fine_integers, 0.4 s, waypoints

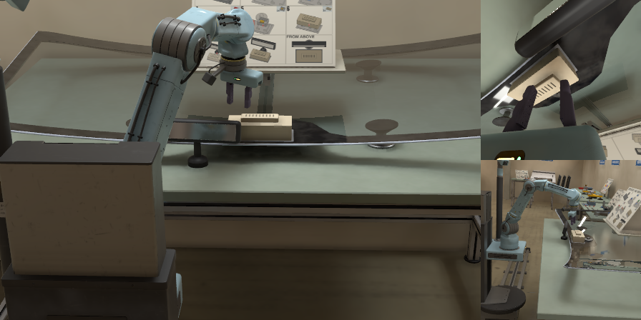R 554 -205 1012, 10 5 -99, 40 91 9, 39. Base. Camera -1383 -354 1632, 92 6 -38, 6 -100 -1
55351,-20538,101165,6309,29821,1060,3923,0,0,0

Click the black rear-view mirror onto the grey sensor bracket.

53445,-18106,101746,333,32189,1906,3922,-1,17,0
